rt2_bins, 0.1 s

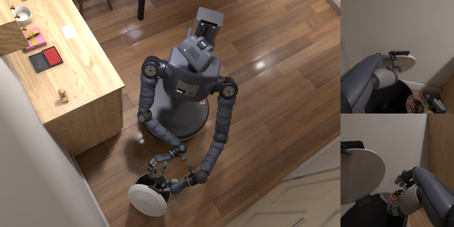R 573 -46 440, 84 -18 -51, 7 -90 43, 56, tips 15 9 124, 21 80 125, 4 81 125, -12 79 122, -27 76 109. L 636 6 539, -13 -77 -62, -92 33 -22, 0, tips 33 -79 94, 29 -110 122, 5 -40 64, -10 -38 59, -22 -38 54. Camera 867 -145 2071, -40 6 -92, -21 97 15

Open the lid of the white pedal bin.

0 141 121 126 121 130 132 145 128 128 128 128 128 128 128 128 128 128 128 128 128 128 128 134 126 131 128 128 128 255 128 128 128 128 128 128 128 128 128 128 128 128 128 128 128
